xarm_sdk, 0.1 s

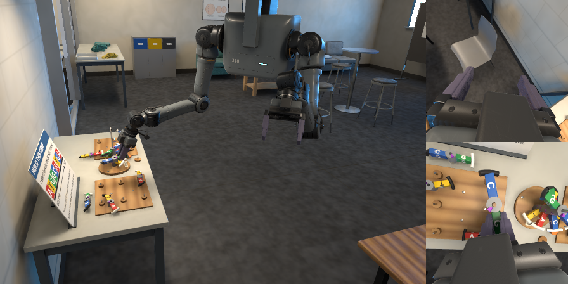R 421 -511 144, 24 -31 -92, -43 -88 18, 17. L 573 313 489, 73 18 -65, 24 -97 0, 94. Base. Camera 1453 543 854, -81 -43 -40, -48 88 4
right.set_servo_cartesian([421.4, -510.8, 143.9, 168.8, -20.4, -22.1])
right.set_gripper_position(152)
left.set_servo_cartesian([572.7, 313.0, 489.4, -180.0, -49.1, 13.9])
left.set_gripper_position(850)
base.move(0.0, 0.0, 0.0)

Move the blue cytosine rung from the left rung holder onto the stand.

right.set_servo_cartesian([387.7, -551.2, 192.0, 172.0, -20.6, -23.6])
right.set_gripper_position(0)
left.set_servo_cartesian([572.9, 313.1, 489.6, -179.9, -49.2, 13.9])
base.move(0.1, 0.2, 0.0)
